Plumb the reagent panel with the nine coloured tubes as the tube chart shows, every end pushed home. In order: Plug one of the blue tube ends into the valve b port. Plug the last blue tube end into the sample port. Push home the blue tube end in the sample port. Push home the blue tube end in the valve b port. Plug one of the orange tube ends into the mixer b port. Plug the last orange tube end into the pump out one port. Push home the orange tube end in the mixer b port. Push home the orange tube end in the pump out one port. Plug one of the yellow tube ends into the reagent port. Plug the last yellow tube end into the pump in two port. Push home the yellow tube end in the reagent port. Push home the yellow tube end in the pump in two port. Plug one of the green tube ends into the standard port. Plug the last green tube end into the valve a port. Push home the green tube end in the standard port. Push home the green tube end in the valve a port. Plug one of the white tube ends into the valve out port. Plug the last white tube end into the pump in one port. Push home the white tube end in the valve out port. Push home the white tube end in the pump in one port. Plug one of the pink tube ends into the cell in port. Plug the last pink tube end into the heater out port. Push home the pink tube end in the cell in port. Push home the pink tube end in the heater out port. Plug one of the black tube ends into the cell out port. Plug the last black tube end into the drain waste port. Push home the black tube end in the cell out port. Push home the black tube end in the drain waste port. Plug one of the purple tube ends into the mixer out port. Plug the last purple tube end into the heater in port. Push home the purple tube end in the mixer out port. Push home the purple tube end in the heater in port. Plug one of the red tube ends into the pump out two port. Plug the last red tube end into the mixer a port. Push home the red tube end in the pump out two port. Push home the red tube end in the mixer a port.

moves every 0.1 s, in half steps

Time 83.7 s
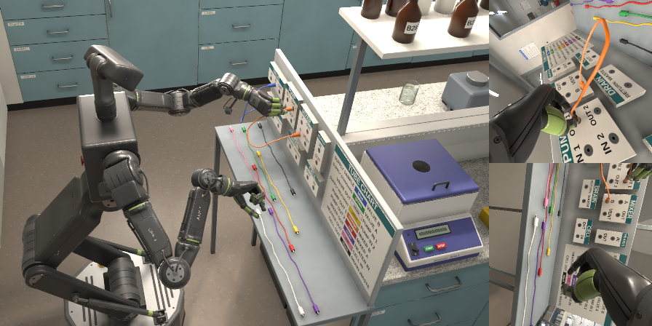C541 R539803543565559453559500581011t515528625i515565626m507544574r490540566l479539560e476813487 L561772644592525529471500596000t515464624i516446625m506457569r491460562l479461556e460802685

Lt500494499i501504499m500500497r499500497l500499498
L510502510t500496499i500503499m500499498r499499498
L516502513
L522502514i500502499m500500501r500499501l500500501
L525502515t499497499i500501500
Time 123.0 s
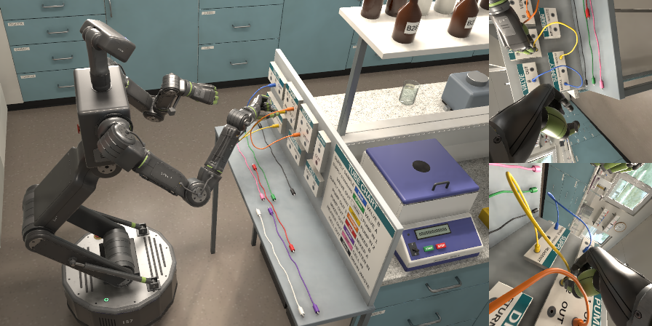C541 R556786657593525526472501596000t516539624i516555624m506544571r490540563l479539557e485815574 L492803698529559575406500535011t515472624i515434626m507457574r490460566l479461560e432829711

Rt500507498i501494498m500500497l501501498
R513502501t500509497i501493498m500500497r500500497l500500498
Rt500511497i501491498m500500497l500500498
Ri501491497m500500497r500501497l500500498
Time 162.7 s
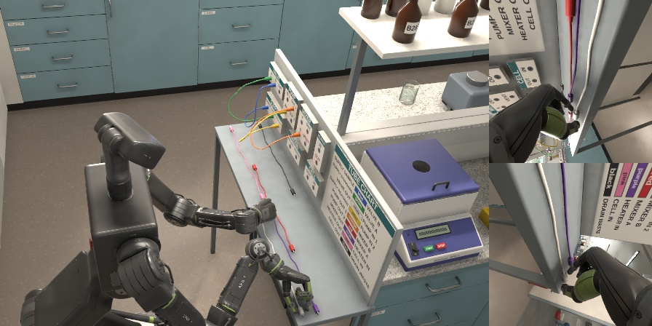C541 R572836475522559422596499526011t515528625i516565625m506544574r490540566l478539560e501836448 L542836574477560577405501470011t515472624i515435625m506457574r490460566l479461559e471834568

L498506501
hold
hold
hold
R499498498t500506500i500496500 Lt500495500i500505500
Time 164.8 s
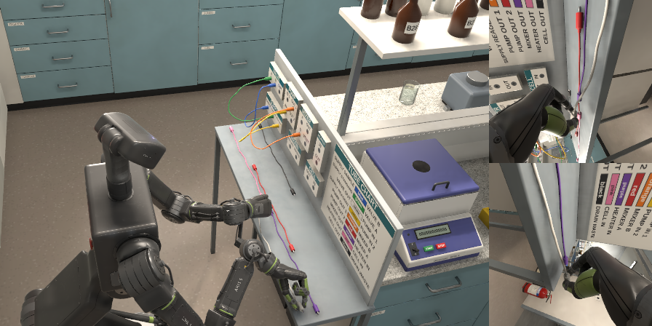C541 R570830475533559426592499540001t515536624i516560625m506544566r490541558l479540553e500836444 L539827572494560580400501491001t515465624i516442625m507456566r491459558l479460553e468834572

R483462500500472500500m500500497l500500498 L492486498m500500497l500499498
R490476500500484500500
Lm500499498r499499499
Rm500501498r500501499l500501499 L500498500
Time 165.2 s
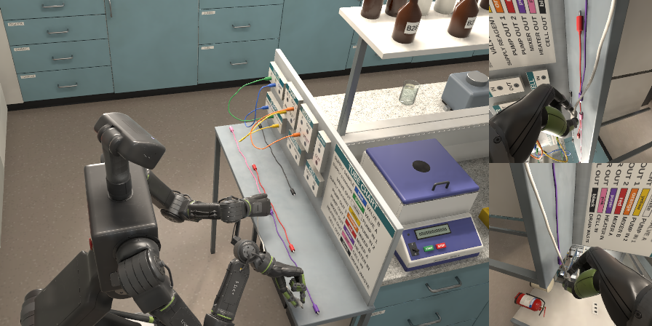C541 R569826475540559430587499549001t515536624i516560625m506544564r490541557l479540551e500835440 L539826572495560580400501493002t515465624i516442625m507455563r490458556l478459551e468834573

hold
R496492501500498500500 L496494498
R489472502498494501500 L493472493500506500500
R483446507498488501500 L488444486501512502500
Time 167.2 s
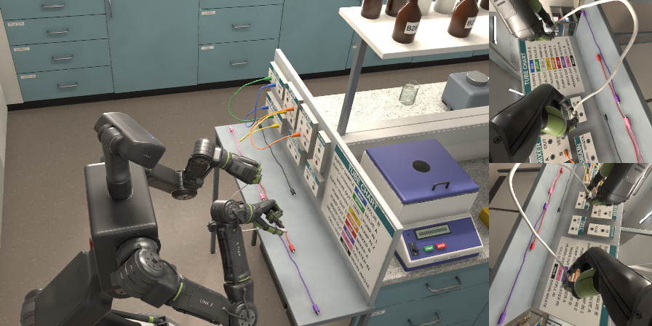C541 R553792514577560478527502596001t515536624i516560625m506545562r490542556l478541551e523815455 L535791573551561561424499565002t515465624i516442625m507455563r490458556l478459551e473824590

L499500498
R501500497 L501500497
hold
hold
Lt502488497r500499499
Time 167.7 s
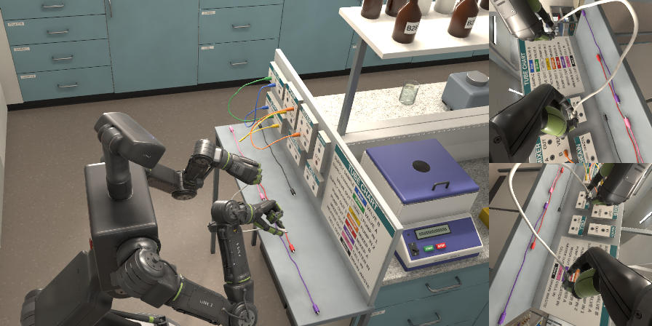C541 R553792514577560477527502596001t515536624i516560625m506545562r490542556l478541551e523815454 L536792573551561561424499565002t515465624i516442625m507455563r490458556l478459551e473824590

hold
B500502500
B500507500
B500515500
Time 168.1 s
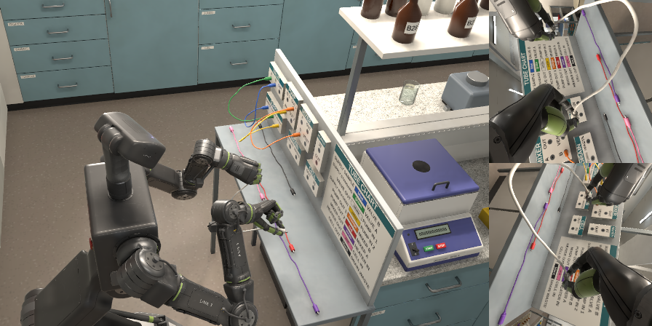C541 R553792514577560478527502596001t515536624i516560625m506545562r490542556l478541551e522815456 L536792573551561561424499565002t516465624i516441625m507455563r490457556l478459551e473824591

B500524500
B500533499
B499540499
B499546499
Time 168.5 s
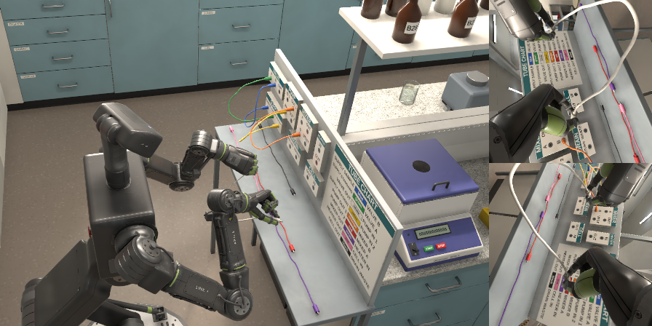C541 R549792527577560477527502596001t515536624i516560625m506545562r490542556l478541551e518815468 L532792586551561561424499565002t516465624i516441625m507455563r490457556l478459551e469824604

B499551500
B500556500
B500560499
B500564499
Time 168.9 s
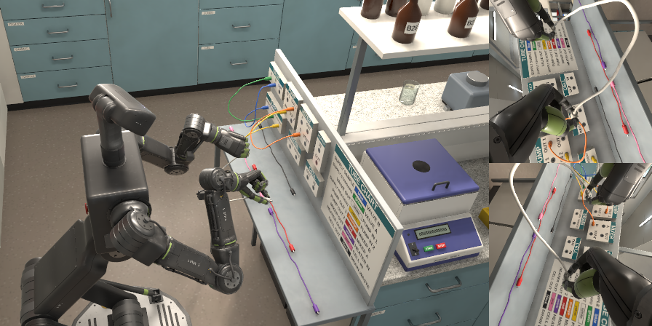C541 R542792549577560477527502596001t515536624i516560625m506545562r490542556l478541551e511815491 L525792608551561561424499565002t516465624i516441625m507455563r490457556l478459551e462824626

B499565499
B499565500
B499566499
B500565499
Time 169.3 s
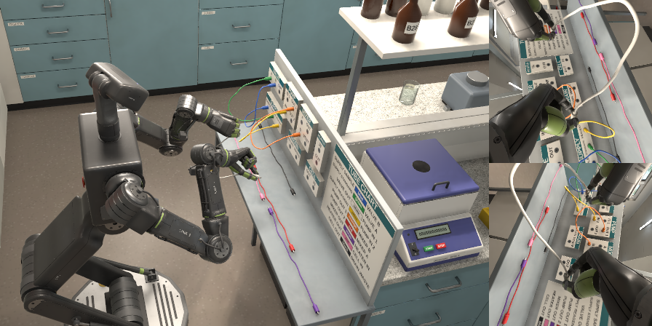C541 R533792576577560477527502596001t515536624i516560625m506545562r490542556l478541551e503815517 L516792636552561560424499565002t516465624i516441625m507455563r490457556l478459551e454824653

B500562499
B500558500
R499498496 B499554500
B499548499
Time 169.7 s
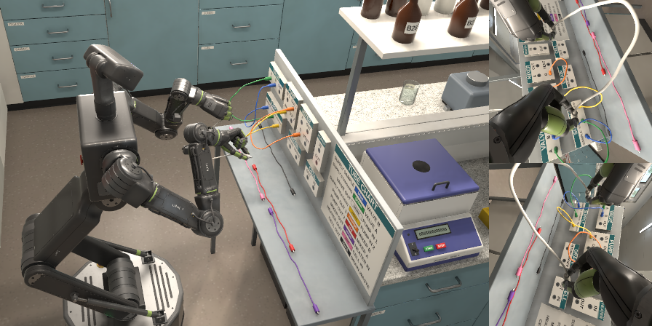C541 R526792601577560477528502596001t515536624i516560625m506545562r490542556l478541551e495815542 L509792661552561560424500565002t516465624i516441625m507455563r490457556l478459551e447824678

B500542499
B500535500
B500528500
B500520500
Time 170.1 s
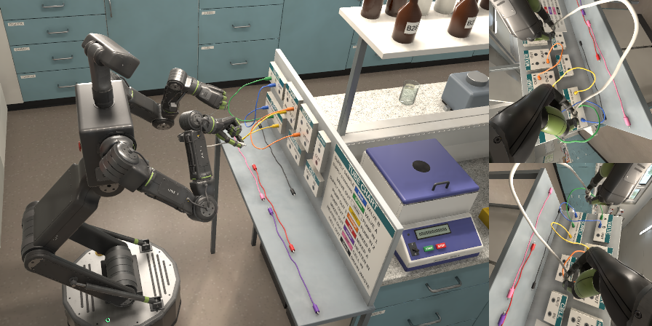C541 R522792616577560477528502596001t515536624i516560625m506545562r490542556l478541551e491816557 L505792676552561560424500565002t516465624i516441625m507455563r490457556l478459551e442824693

B500512499
hold
hold
hold
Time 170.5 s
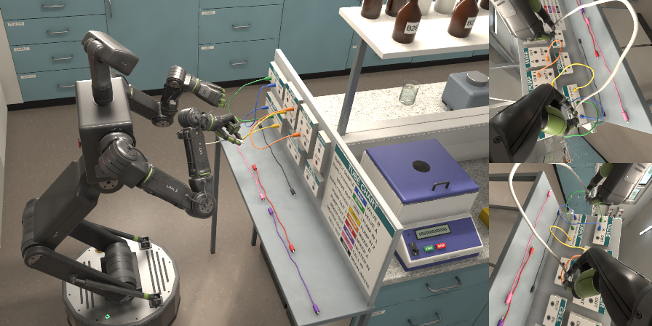C541 R521792618577560477528502596001t515536624i516560625m506545562r490542556l478541551e490816559 L504792678552561560425499566002t516465624i516441625m507455563r490457556l478459551e442824695

hold
hold
hold
hold
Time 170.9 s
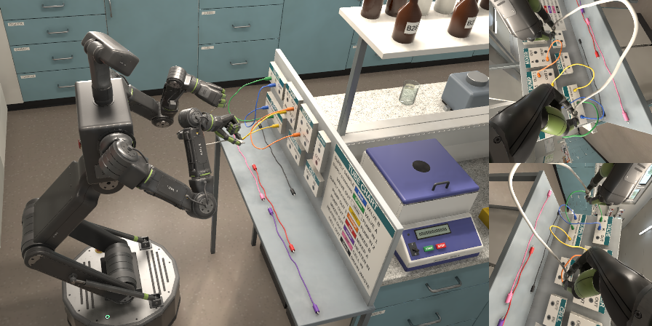C541 R521792618577560477528502596001t515536624i516560625m506545562r490542556l478541551e490815560 L504792678552561560425499566002t516465624i516441625m507455563r490457556l478459551e441824695

hold
R498476518500498500500e515476519 L504480488500514500500
R499450542500494500500e536442531 L511460478500528500500
R499432562500492500500e551410535 L517444471500538500500e534454521
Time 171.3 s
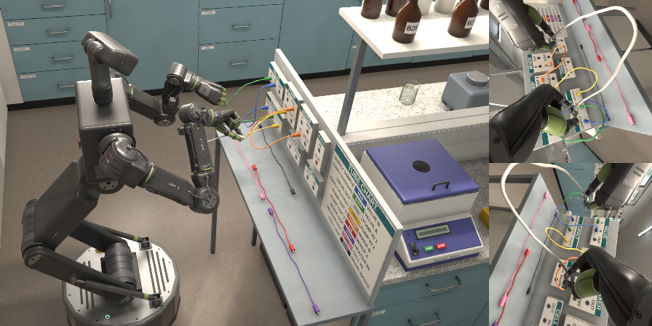C541 R521787623577560478526502597001t515536624i516560625m506545562r490542556l478541551e493810563 L506788675558561555431499573002t516465624i516441625m507455563r490457556l478459551e444821695

R500426568500492500500e551394533 L522440468500544500500e531440542
R499432559500492500500e540400523 L534446479498542501500e524440542
R496446544500492500500e527416511 L551456489498536501500
R497468524e516446499 L577472503498528501500
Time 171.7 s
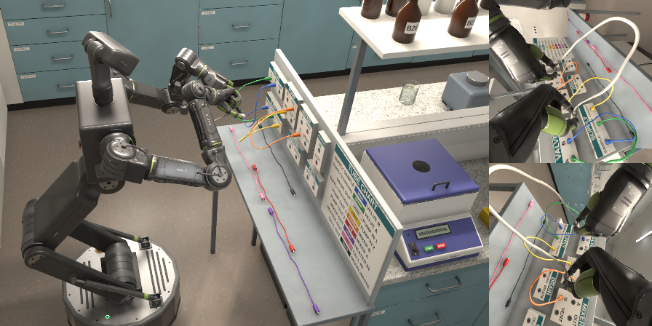C541 R521773636578560482521503598001t515536624i516560625m506545562r490542556l478541551e502788569 L514777670571561535456499590002t516465624i516441625m507455563r490457556l478459551e450809702

R500486507e507476495 L597488514498522504500
Re503494493 L606496524498516504500
L606496527497514502500
L597498525498510501500
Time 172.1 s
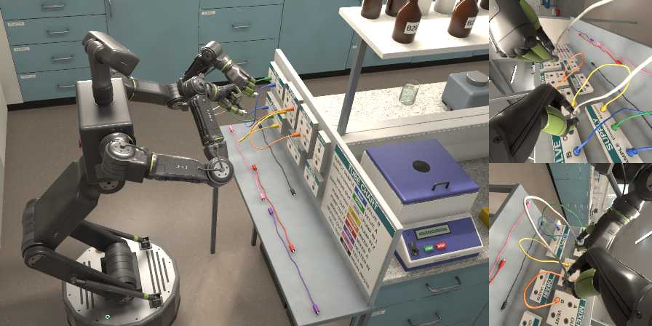C541 R522772637578560483520502598001t515536624i516560625m506545562r490542556l478541551e503785568 L536776674573564524469500595002t516465624i516441625m507455563r490457556l478459551e456802701

L585498524500506500500
L563498517
L541498511
L519498506
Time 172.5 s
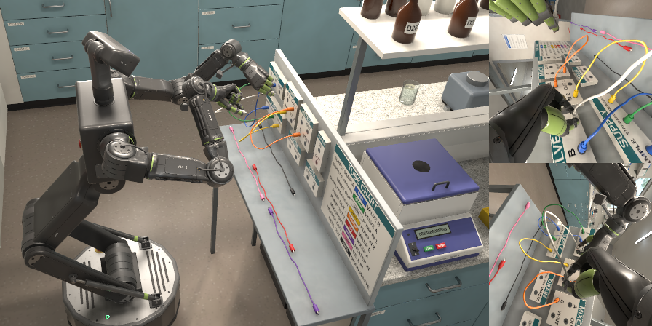C541 R522772637578560483520502598001t515536624i516560625m506545562r490542556l478541551e503785568 L551776678573565522472500596002t516465624i516441625m507455563r490457556l478459551e461795699

hold
hold
hold
hold
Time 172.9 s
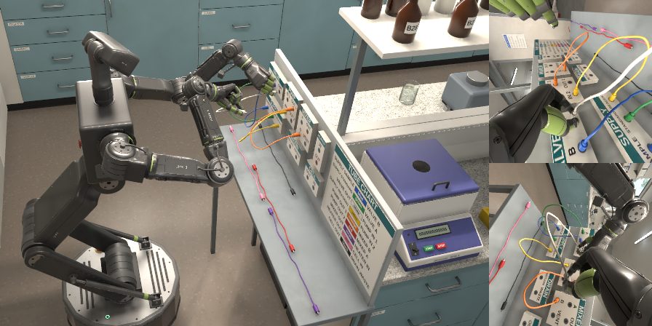C541 R522772637578560483520502598001t515536624i516560625m506545562r490542556l478541551e503785568 L552776679573565522471500596002t516465624i516441625m507455563r490457556l478459551e461795699

L501498502
L505500507502500499500
L506498505
L506498501
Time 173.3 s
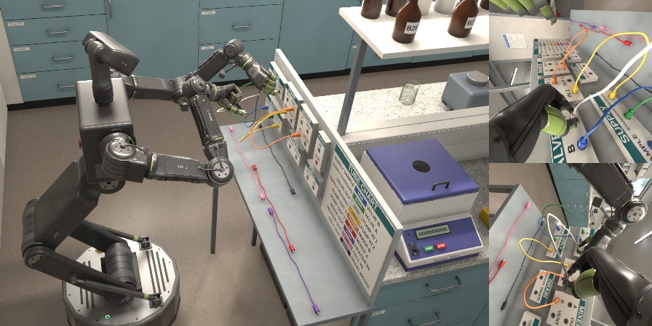C541 R522772637578560483520502598001t515536624i516560625m506545562r490542556l478541551e503785568 L553776680573564522471499596002t516465624i516441625m507455563r490457556l478459551e461794699

L506496501
L506498501
L506498501
L507500503
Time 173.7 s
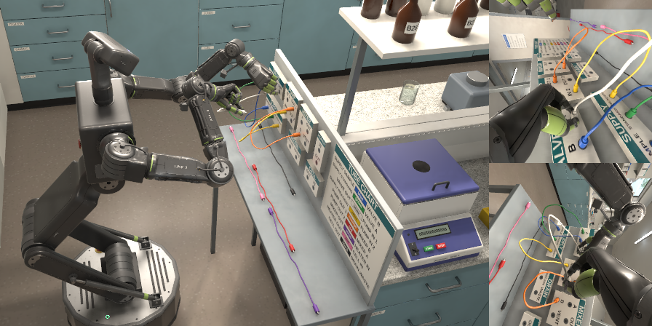C541 R521772637578560483520502598001t515536624i516560625m506545562r490542556l478541551e503785568 L554776680573564522472499596002t517465625i516442625m507455563r490457556l478459551e461793698

L506500501500502500500
hold
hold
hold
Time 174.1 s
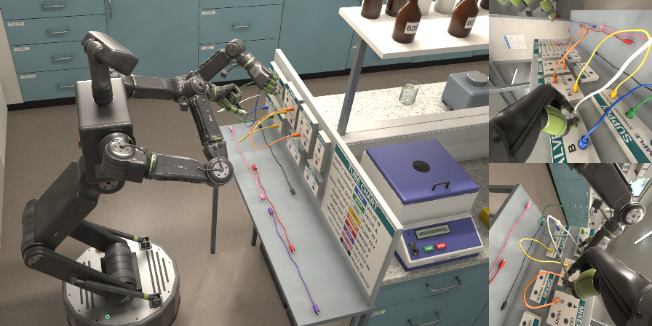C541 R521772637578560483520502598001t515536624i516560625m506545562r490542556l478541551e503785568 L554776680574564521473499596002t517465625i516442625m507455563r490457556l478459551e462793698

L507500503t500484494i502515494r500500501
L509500503t501474488i504525488m500500501l500500501
L511500505500502500500t502466483i506532483
L512502507i507532482
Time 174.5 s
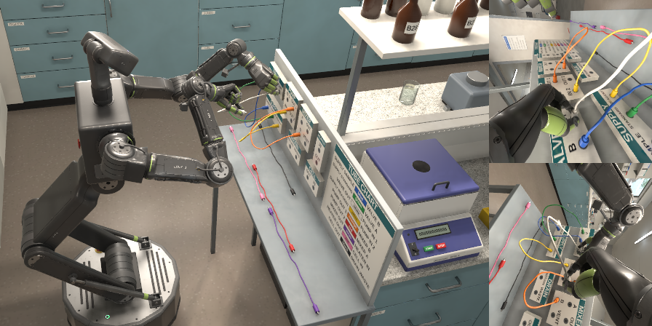C541 R521772637578560483520502598001t515536624i516560625m506545562r490542556l478541551e503785568 L555776681574564520474499596000t518463624i517442625m507455564r490458557l478459552e462792698

L513502508500502500500i506533482m500500499r500499499l500500499
L515502507502502499500
hold
hold
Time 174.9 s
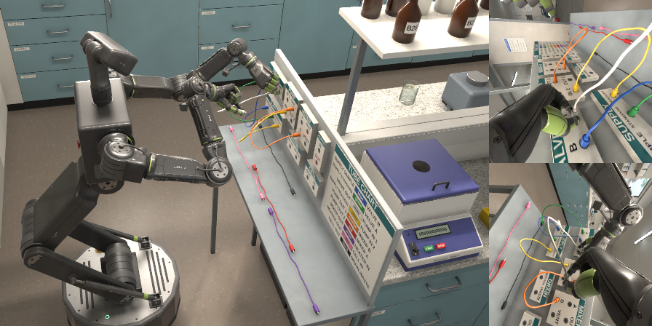C541 R521772637578560483520502598001t515536624i516560625m506545562r490542556l478541551e503785568 L556776681574564519475499597000t520463624i516442625m507455563r490457556l478459551e462791698

L506500505500500500500t498475489i505526488
L501498502t499491497i501509497
L500498500501498497500t500501500i500499500
L497498499501498494500t500503500i500497500
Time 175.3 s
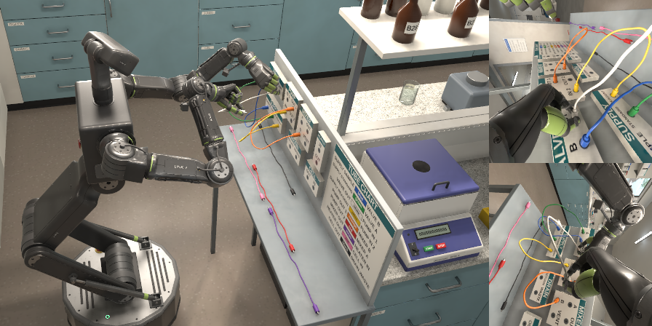C541 R522772637578560483520502598001t515536624i516560625m506545562r490542556l478541551e503785568 L556776681575564520475499597002t520465624i516440625m507455563r490457556l478459551e462792698

L488502496505498482500t500504500i500496500
L477504491508498470500
L469506487510496464500
L468506488510496462500t498502500m500500502r500501502l500501501
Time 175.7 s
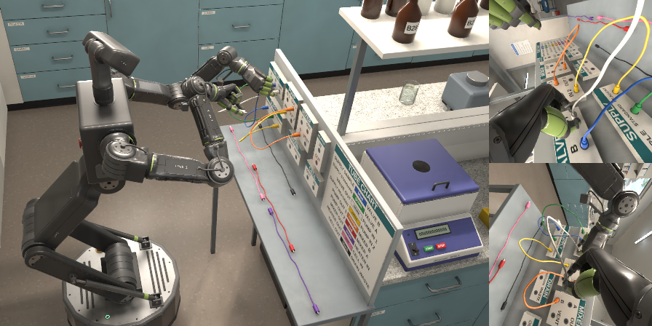C541 R522772637578560483520502598001t515536624i516560625m506545562r490542556l478541551e503785568 L552776680586545525473499596007t520468624i516437625m507455563r490457556l478459551e456802700

L470508489510496462500t497502500m500501507r500502506l501502505
L474508491509496467500t496502500m500501505r500502504l501501504e458560492
L485504493505498479500m500503505r500502507l501501506
Li499500500m499500505
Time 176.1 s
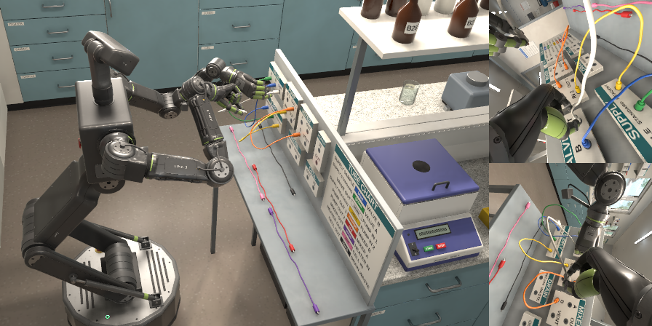C541 R522772637578560483520502598001t515536624i516560625m506545562r490542556l478541551e503785568 L548777679592526529470500595008t516470624i516437625m507457569r490460562l479460556e448815699

L498498497m499500505r500501505l500501504
Lr500500502l500500502
L499498498t499496500i500505500m500499503
L504498499r500500501
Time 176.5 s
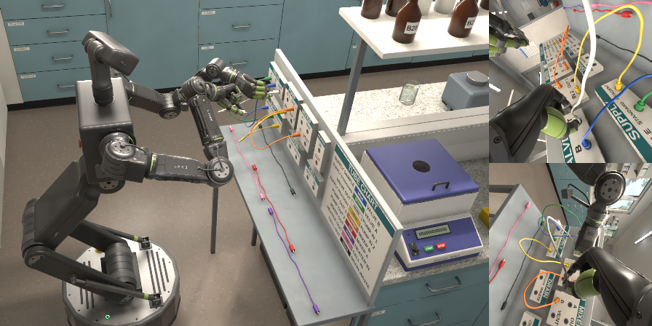C541 R522772637578560483520502598001t515536624i516560625m506545562r490542556l478541551e503785568 L548777679592526529470500595006t515469624i515438626m506456574r490460566l478461559e448815699

L509496499i501505500m500500501
Lt500497500i500503500
Lt500497500i500502500
Lt500499501i500501500
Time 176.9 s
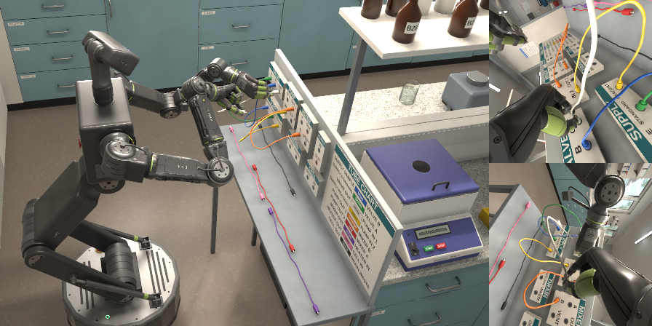C541 R522772637578560483520502598001t515536624i516560625m506545562r490542556l478541551e503785568 L549777679592526529470500596000t515465624i516443626m506457574r490460566l478461559e448814699

Lt501497499i501505498m500500499r500500499
L502498503t500499500i500501500m500500501r500499500
L508498504t500497499i500504499m500500499r500500499
L512498507t500493498i501507498m500500498r500500498l501500498
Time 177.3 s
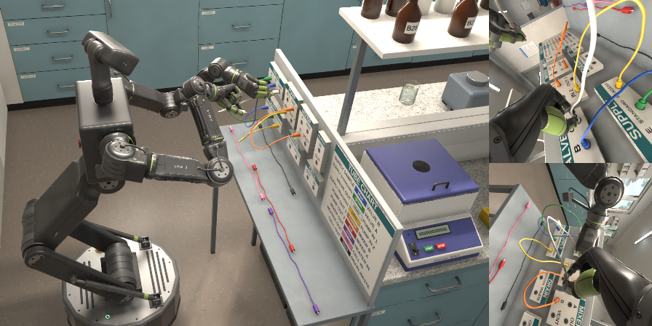C541 R522772637578560483520502598001t515536624i516560625m506545562r490542556l478541551e503785568 L550777679592526528471500596000t515463624i516444625m506457574r490460566l478461559e449814699

L511500505502498499500t501491497i502510496m500500497r500500497
L509500506t500495498i501506498m500500497r500500497l501500497
Lm500500497r500500497
Lt500495499m500500497r500500497l500500498
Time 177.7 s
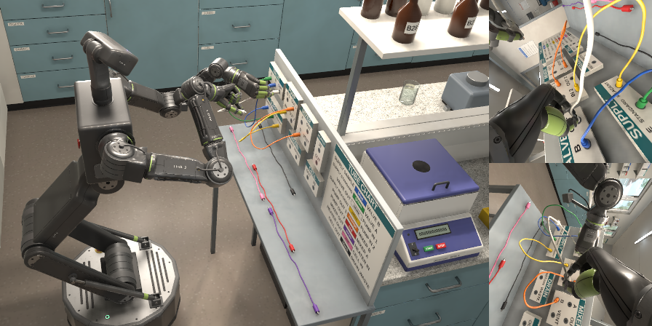C541 R521772637578560483520502598001t515536624i516560625m506545562r490542556l478541551e503785568 L551777679592525529470499595000t516463623i516445625m506456570r490460562l479461556e449814699

Lm500500497l500499498
hold
L509502506r500499499
L516504509
Rt502512496i502486495r499501500 L520506511
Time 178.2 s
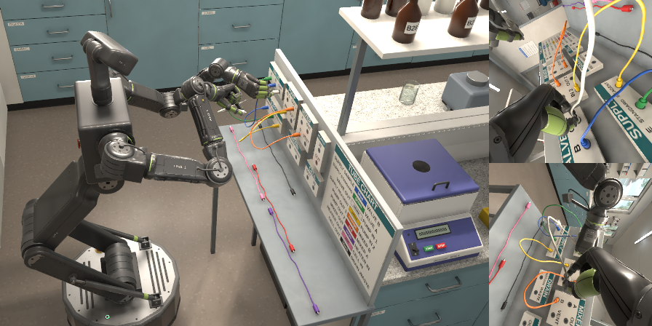C541 R521772637578560483520502598001t515536624i516560625m506545562r490542556l478541551e503785568 L551777679592526529470499595000t516463624i516446625m506456568r491459560l479460554e449814699

L522504511
L520502511
hold
hold
